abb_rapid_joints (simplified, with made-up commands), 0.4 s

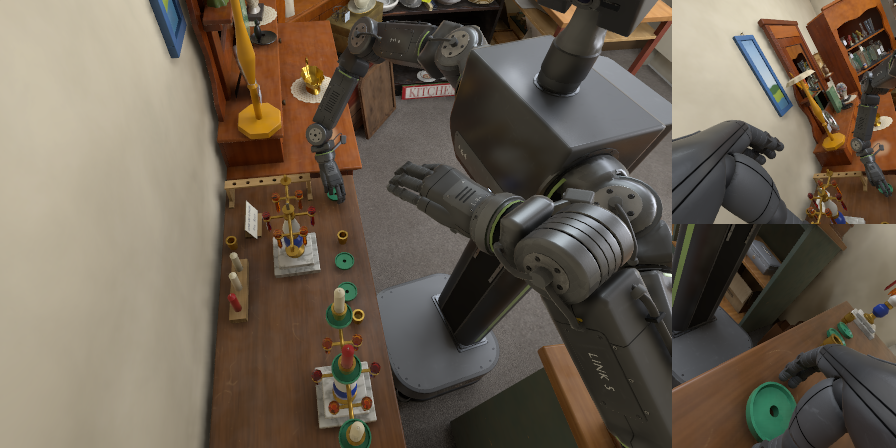R joints 49 71 -106 82 140 -42 -126, 297 -370 20, 0 0 -100, -9 100 0, 64, tips 13 2 104, 20 78 105, 6 79 105, -9 34 55, -18 33 50. L joints 56 69 -16 138 120 -63 12, 317 122 562, -2 -48 -88, -45 79 -42, 81, tips 13 10 103, 18 -89 104, 3 -90 105, -11 -90 102, -24 -88 86. Torso joints 833. Base. Camera 534 386 951, -17 -55 -81, -95 30 0
T_ROB_R: MoveAbsJ [48.6,70.7,-106.3,82.0,140.3,-42.0,-126.2], v10, fine, tool0;
T_ROB_R: g_MoveTo 63.6;
T_ROB_R: Set_thumb [12.7,2.1,104.2];
T_ROB_R: Set_index [20.1,77.6,105.3];
T_ROB_R: Set_middle [5.7,79.1,105.3];
T_ROB_R: Set_ring [-8.5,33.8,55.1];
T_ROB_R: Set_little [-18.1,32.7,49.8];
T_ROB_L: MoveAbsJ [56.5,68.5,-15.8,137.9,119.5,-63.1,12.2], v10, fine, tool0;
T_ROB_L: g_MoveTo 80.6;
T_ROB_L: Set_thumb [12.7,10.4,103.3];
T_ROB_L: Set_index [17.7,-89.1,104.2];
T_ROB_L: Set_middle [3.4,-89.6,105.2];
T_ROB_L: Set_ring [-10.5,-90.1,102.1];
T_ROB_L: Set_little [-23.6,-87.9,85.7];
Set_torso [833.2];
Set_base [0.0,0.0,0.0];

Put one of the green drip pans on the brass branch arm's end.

T_ROB_R: MoveAbsJ [47.7,69.8,-106.0,80.9,140.9,-41.7,-126.9], v20, fine, tool0;
T_ROB_R: g_MoveTo 49.1;
T_ROB_R: Set_thumb [12.7,7.2,105.2];
T_ROB_R: Set_index [20.1,72.0,105.2];
T_ROB_R: Set_middle [5.6,69.4,105.3];
T_ROB_R: Set_ring [-8.5,33.9,55.3];
T_ROB_R: Set_little [-17.5,32.8,49.2];
Set_base [0.0,0.2,0.0];
